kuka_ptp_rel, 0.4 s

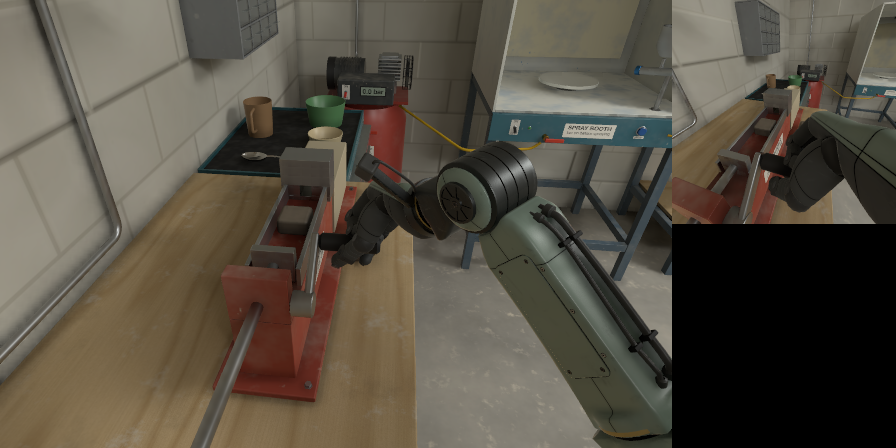R joints -48 5 122 -8 -78 58, 454 421 194, 0 57 -82, 100 0 0, 0, tips 22 32 147, 25 39 88, 9 57 143, -14 51 133. Torso joints 798. Camera -38 362 565, 83 12 -55, 14 -99 -1

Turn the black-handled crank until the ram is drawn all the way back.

PTP_REL {A1 -6.70, A2 -1.93, A3 7.67, A4 -4.86, A5 -6.62, A6 3.99}
SET_index({index_x 0.0, index_y -0.1, index_z -1.4})
SET_middle({middle_x 0.3, middle_y -1.3, middle_z -2.6})
